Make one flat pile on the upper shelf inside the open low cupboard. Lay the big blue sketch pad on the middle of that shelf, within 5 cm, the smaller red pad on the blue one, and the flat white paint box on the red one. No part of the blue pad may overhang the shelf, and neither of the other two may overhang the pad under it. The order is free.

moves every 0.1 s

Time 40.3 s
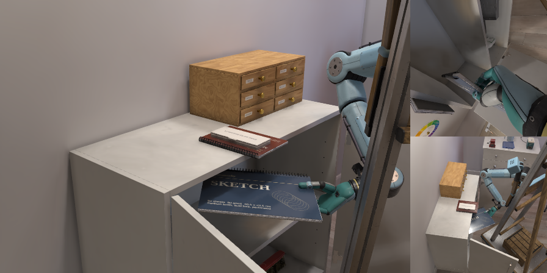C521 R568649537408462496462592506005t515539623i523558625m505559625r488557622l473556609e614579602

R501496534500520501500e523506510
R501495533500521500500e523506510
R500495532500521499500e522506509
R499495532499521499500e521506507
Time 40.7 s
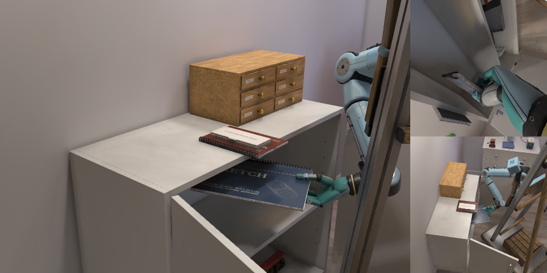C521 R568648549408464518466593514005t515539623i523558625m505559625r488557622l473556609e621580605

R499495533499521500500e521505508
R499493535499521500500e521503508
R498492535500519501500
R498491533500517501500
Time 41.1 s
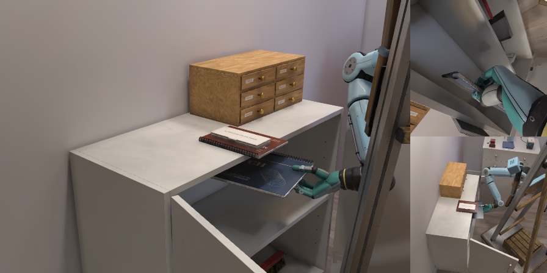C521 R568647562414466539472594520005t515539623i523558625m505559625r488557622l473556609e628581607

R499491529501514501500
R500492522501510502500
R500494514501506502500
R500496507
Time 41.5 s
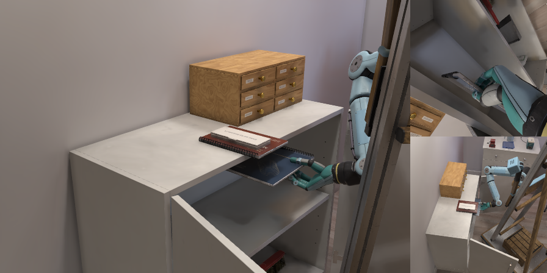C521 R568645570420466550475594524005t515539623i523558625m505559625r488557622l473556609e633581609

Rt505534482i497479491
hold
hold
Re495498500
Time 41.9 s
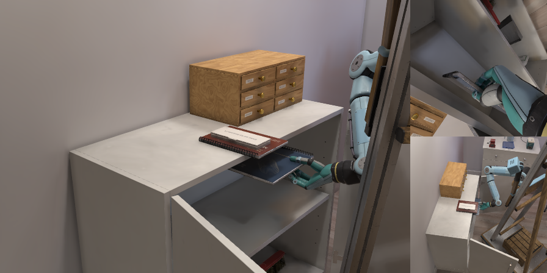C521 R568644571421466551475594524005t516539623i522559625m505559625r488556622l473556609e633581609

Re485494498
Re474489495
Re468486493
hold
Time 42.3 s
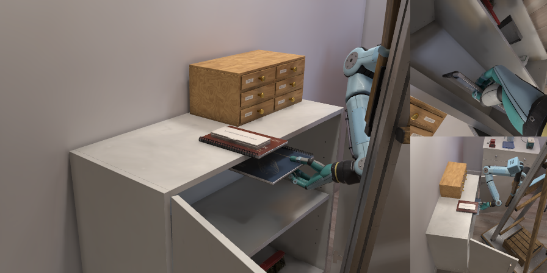C521 R568644571421466551475594524005t516539623i522559625m505559625r488556622l473556609e626577608

hold
hold
hold
hold
Re506504502
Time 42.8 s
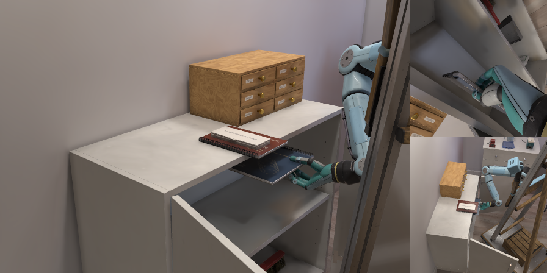C521 R568644571421466551475594524005t516539623i522559625m505559625r488556622l473556609e624576608

Re514508503
hold
hold
hold
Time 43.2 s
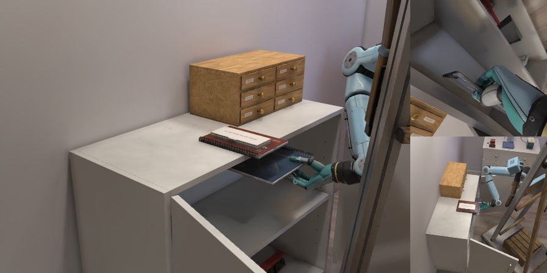C521 R568644571421466551475594524005t516539623i522559625m505559625r488556622l473556609e627578608

hold
hold
R500501500e501504501
R500505500e501509501
R500511500e500515502
